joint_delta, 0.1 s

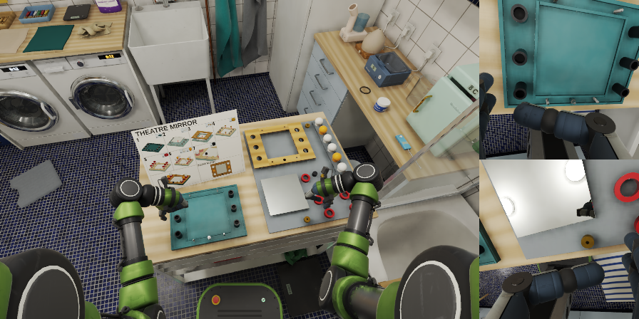R joints 25 3 92 56 -111 80, 449 -260 139, 2 28 -96, -4 -96 -29, 30, tips 0 26 116, 12 74 147, -12 74 147. L joints 19 -10 109 54 -99 92, 409 206 153, 6 -21 -97, 20 -95 22, 30, tips 0 -27 116, 12 -74 147, -12 -74 147. Torso joints 816. Base. Head 0 57. Camera 102 0 968, 54 0 -84, 0 -100 0

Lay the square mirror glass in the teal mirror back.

R458621293520497421501t500501500 L380507471514612554499t500500500 B500500500
